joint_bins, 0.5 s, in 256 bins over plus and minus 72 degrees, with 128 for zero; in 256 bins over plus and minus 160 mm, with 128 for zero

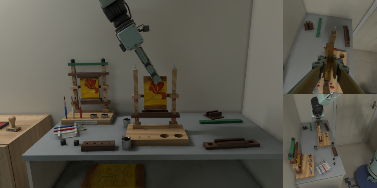R joints -19 28 100 -40 47 95, 844 118 264, 33 -38 -86, -76 -65 0, 15. Torso joints 31. Base. Camera 133 -440 402, 72 65 -23, 67 -74 -2

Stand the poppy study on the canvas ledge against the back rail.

128 128 129 127 127 129 14 128 128 128 128
